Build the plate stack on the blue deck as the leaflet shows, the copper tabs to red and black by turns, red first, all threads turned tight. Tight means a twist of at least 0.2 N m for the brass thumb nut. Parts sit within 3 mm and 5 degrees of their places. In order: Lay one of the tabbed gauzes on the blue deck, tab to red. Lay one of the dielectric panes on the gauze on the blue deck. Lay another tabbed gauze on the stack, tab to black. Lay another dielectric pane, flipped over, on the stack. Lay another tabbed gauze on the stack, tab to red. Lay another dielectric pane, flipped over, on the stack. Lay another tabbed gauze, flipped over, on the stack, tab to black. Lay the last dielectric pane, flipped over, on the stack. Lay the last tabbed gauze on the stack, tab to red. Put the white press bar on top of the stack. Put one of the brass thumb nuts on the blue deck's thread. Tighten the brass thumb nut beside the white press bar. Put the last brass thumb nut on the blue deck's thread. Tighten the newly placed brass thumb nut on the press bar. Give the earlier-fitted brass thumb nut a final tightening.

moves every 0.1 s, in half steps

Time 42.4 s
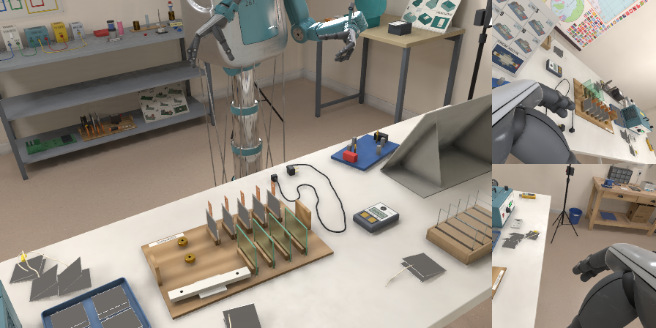C530 R471594575511588453401508491096t515488623i524605624m506606625e437509588 L573609645409507460460460583096t515512623i524395624m506394625e561615738

hold
hold
Li501500500
Li502500500m501500500
Lm502500500
hold
hold
Li501500500
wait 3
Ri501500500
Ri502500500m501500500
Rm502500500
Rm502500500
hold
Ri501500500
hold
hold
R500502500 L500502500
R500510500e504504501 L500510500e505508505
R500520500e507510505 L500520500e509518509
R500530500e507520505 L500530500e510528511
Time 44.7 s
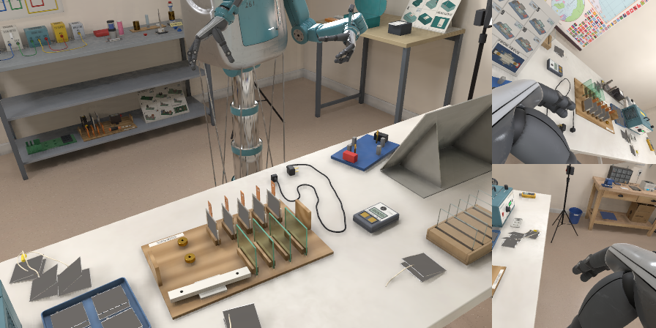C530 R471597575511588453401508491096t515488623i524605624m506606625e438510588 L573612645409507460460460583096t515512623i524395624m506394625e561617739

R500538500e507528503 L500538500e509534509
R500546500e508536501 L500546500e507538509
R500550500e510540498 L500552500e505540509
R500548500e510540498 L500550500e505540507
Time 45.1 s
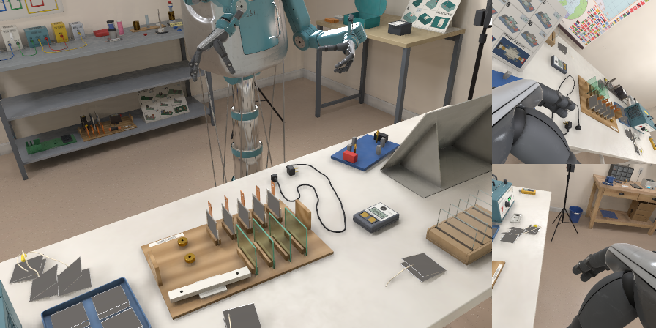C530 R471606575511588453401508491096t515488623i524605624m506606625e440517588 L573621645409507460460460583096t515512623i524395624m506394625e563625741

R500544500e506538499 L500544500e505540505
R500542500e504538499 L500540500e505540503
R500542500e504538499 L500540500e505540503
R500540500e502538500 L500540500e507540503
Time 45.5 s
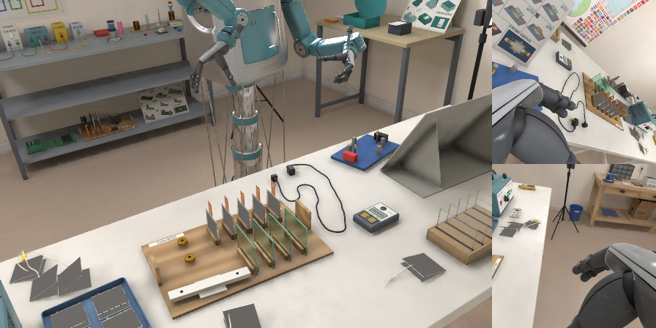C530 R471616575511588453401508491096t515488623i524605624m506606625e441526588 L573631645409507460460460583096t515512623i524395624m506394625e564633742

R500540500e502540500 L500542500e507540505
R500540500e502538500 L500540500e507540503
R502542500e504540499 L500542500e505540503
R502540500e502540500 L500540500e505540503
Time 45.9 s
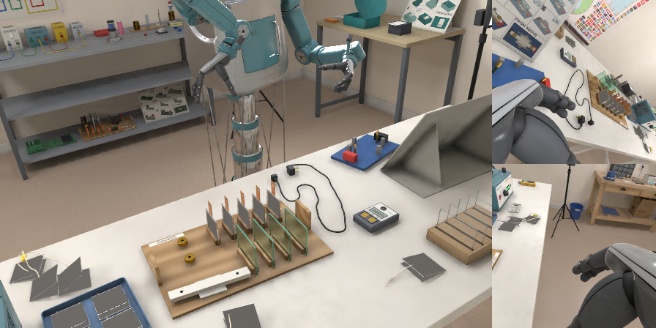C530 R471625575511588453401508491096t515488623i524605624m506606625e442534588 L573640645409507460460460583096t515512623i524395624m506394625e565642742

R500542500e502540498 L500542500e505540503
R500540500e502538498 L502540500e505540503
R500540500e502540498 L500542500e505540503
R500542500e502540498 L500542500e505540503
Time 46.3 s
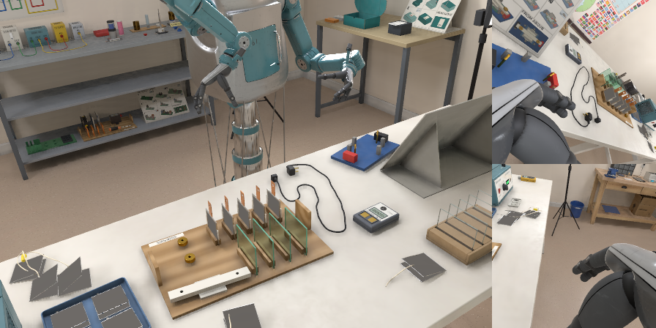C530 R471634575511588453401508491096t515488623i524605624m506606625e442543587 L573649644409507459460460583096t515512623i524395624m506394625e566651743

R500542500e502540498 L500542500e505540503
R500540500e502538498 L500538500e507540503
R500540500e502538498 L500540500e507540505
R500542500e504540497 L500542500e507540505
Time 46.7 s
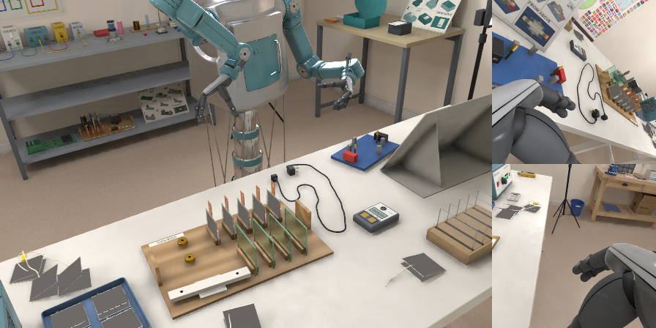C530 R471641575511588453401508491096t515488623i524605624m506606625e443551587 L573656645409507460460460583096t515512623i524395624m506394625e567659744

R500542500e501540496 L500542500e507540505
R500540500e499540496 L500540500e507540505
R500536500e498538498 L500536500e509538507
R500528500e494534501 L500530500e511538506
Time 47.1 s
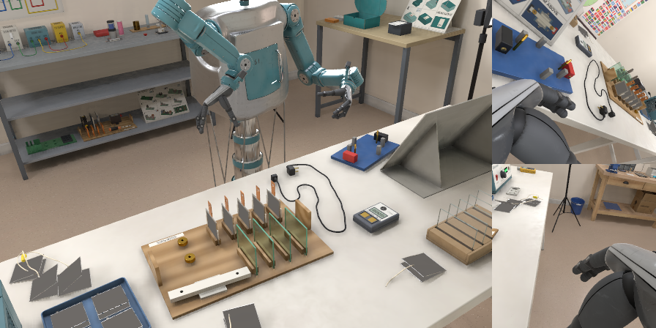C530 R471650575511588453401508491096t515488623i524605624m506606625e443560586 L573665645409507460460460583096t515512623i524395624m506394625e569668745

R500520500e494524501 L500520500e511526506
R498510500e498512500 L500510500e509512507
L500502500
hold
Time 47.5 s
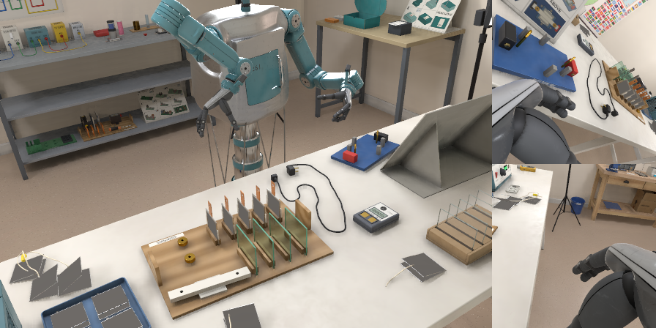C530 R471653575511588453401508491096t515488623i524605624m506606625e442563586 L573668644409507460460460583096t515512623i524395624m506394625e571671746

hold
hold
R502502500i500498501 Li500502501
R504500499504502497500t500505501i500491501m500494500 L500500498499502496500t500495501i500509501m500506500
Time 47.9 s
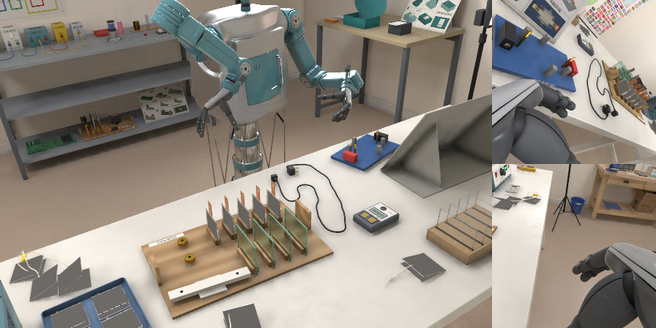C530 R471654575511588453401508491096t515488623i524605624m506606625e442563586 L573668644409507460460460583096t515512623i524395624m506394625e571671746

R506498497507504495500t500511501i500486501m500488500 L501498496497504492500t500489501i500514501m500512500
R509496495513508492500t500511501i500488500m500488500 L502496490494506485500t500489501i500512500m500512500
R511496494519512489500t500513500i500490500m500488500 L502494486489508479500t500487500i500510500m500512500
R515494492524516484500t500512500i500489500m500488500 L503492481486512474500t500488500i500511500m500512500
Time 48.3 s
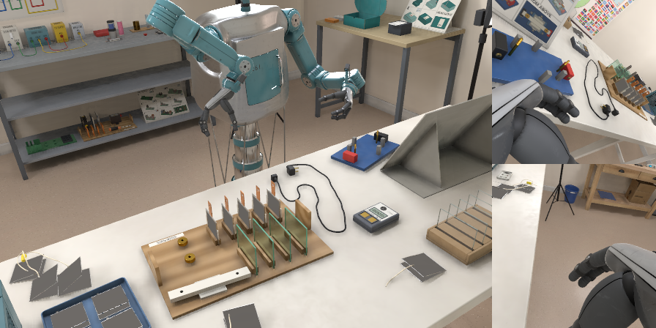C530 R473653574514591461401515498076t515501624i524590626m506593625e437564587 L573668643408514463460468586075t515499624i524410626m506407625e573671744

R517492489528518482500t500512500i500489500m500488500 L503492479485514470500t500488500i500511500m500512500
R519492489527516480500t500512500i500489500m500488500 L503492479487514468500t500488500i500511500m501512500
R519492489527516478500t500511500i500488500m500488500 L503490479485514468500t500489500i500512500m501512500
R517492489527516476500t500510500i500488500m500488500 L503490479485514468500t500490500i500512500m500512500
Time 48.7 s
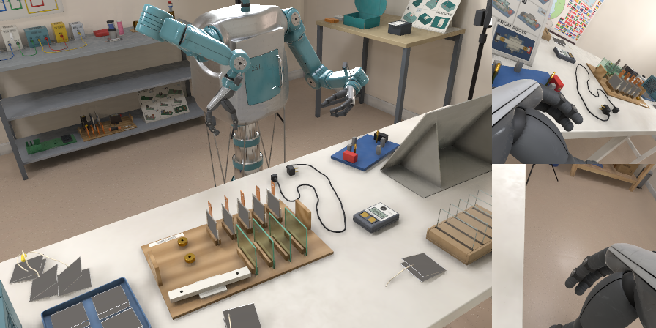C530 R477651572524594477405528515046t515515624i524575626m506578625e428568588 L574667639410532470465487593046t515485624i524425626m507423625e577669738

R515494490524516474500t500509500i500494500m500488500 L503490477485514468500t500491500i500506500m500512500
R515494490524516474500t500510500i500494500m500495500 L501490478485514468500t500490500i500506500m500505500
R517494489524516474500t500503500m500495500 L501490480485514470500t500501500i500502500m500501500
R517494491522516474500t500504500 L501490480485514470500t500493498i499508498m500505498
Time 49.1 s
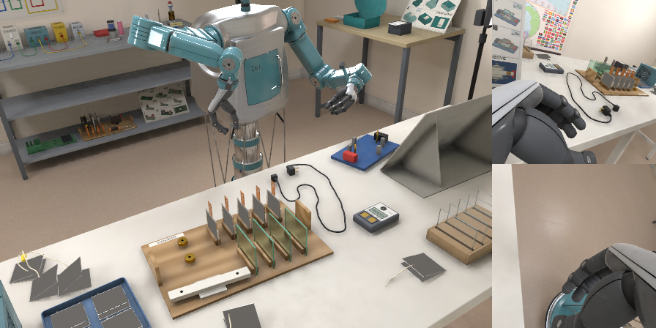C530 R481650571540591490415541533026t515526625i524566626m506567625e420576588 L574665634416549475474505596027t515475625i524433626m507432625e581667732

R515496492520516473500t500502499i500497499m500497499 L503492479485514468500t500498500i500501500m500503500
R515496492520516471500t501508498i499496498m500496498 L503492479485512468500t500494499i500503499m500502499
R515496492520516471500t500501500i500499500m500499500 L501490480485514468500t501487497i499506499m499505499
R515496492520516471500t500500501i500502501m500501501 L501490480485514468500t500500501i500499500m499500500
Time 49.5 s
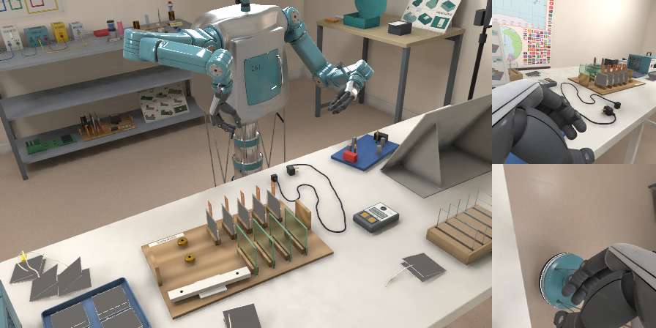C530 R485648569558581498430552549018t516530623i523563624m506563624e413585589 L575664630427565476488521597017t515469623i523438625m506436624e584664727

R515496492520518471500 L501492482485514468500t500495499i500501500m500503500
R515498494517518469500 L499492482485514468500t499506502i501495501m501497501
R515498494516518469500 L499490480485514468500
R515498494516518469500 L499492480485514470500m500497501
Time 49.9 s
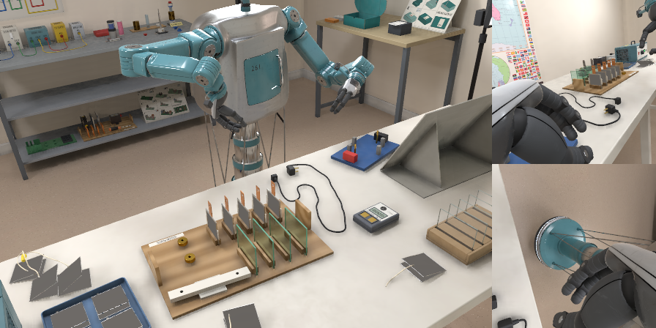C530 R489647568575566499450558564022t515528625i524565626m506565625e407598591 L575662625442578475504533594019t515470624i524436625m507436625e587662722

R515496494516518469500 L501492482485514470500
R516496496516518469500 L501492482485514468500
R516498496516518469500e489568520 L501492482485514468500
R517498493516520469500e491560522 L499492482485514468500
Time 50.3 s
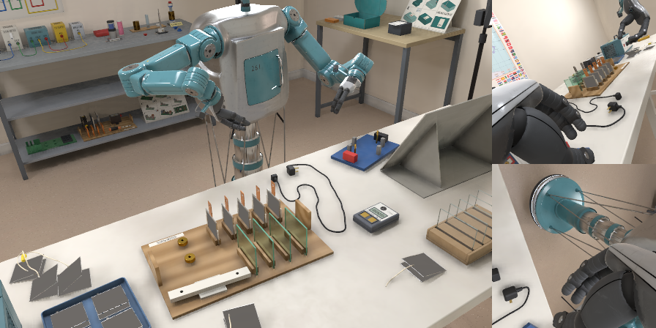C530 R493646566588548494473559576022t515528625i524565626m506565625e404614595 L576661621458586471523541588021t515471625i524435625m506435625e589659718

R517498495516520469500 L499494482485514470500
R517498495514520470500 L499492480485514470500
R517498495514520472500 L501494482485512468500
R519498495514522472500 L499494482483514468500
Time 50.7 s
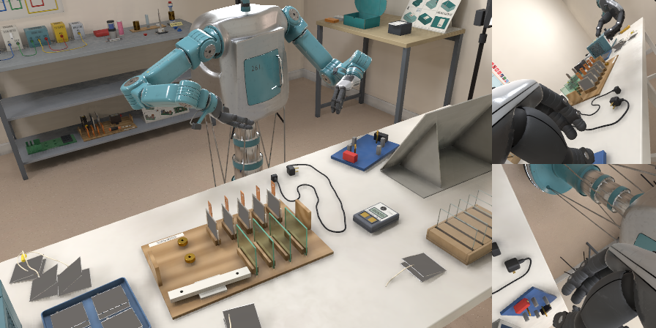C530 R496645565594531486495555584022t515528625i524565626m506565625e403627600 L577660617473590466539543581022t515471625i524435625m506435625e590657715

R520496497514524472500 L499494482485514468500
R520496497514524472500 L499494482485514468500
R520496497514524474500 L499494482485514468500
R520498497514524474500 L502496484485514470500
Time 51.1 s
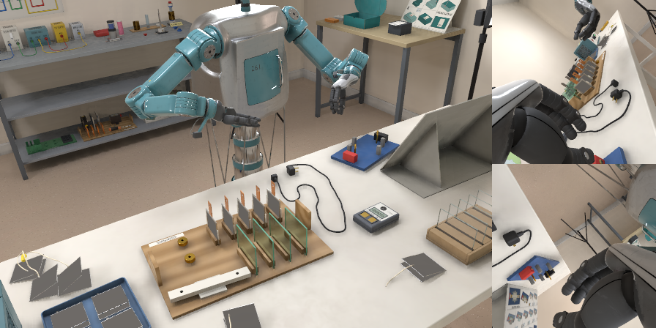C530 R501643563595511469523542588022t515528625i524565626m506565625e404639607 L577658613493589455560540570022t515471625i524435625m506435625e591655713

R522496497516524473500 L502494484485514470500
R524496496516524475500 L501496482485514468500
R524494496517526477500 L499496482485514468500
R524494496517528477500 L501496482485514468500
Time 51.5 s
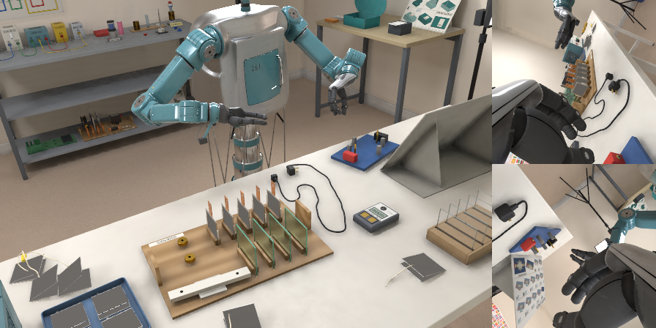C530 R506641562588499453546526585022t515528625i524565626m506565625e406648614 L578657608508583445575531559022t515471625i524435625m506435625e592654711

R524494496519528479500 L502496484485514468500
R526494496519526481500 L502496484485514470500
R526492496521526481500 L502496484485514470500
R527490494522526483500 L501496482483514468500
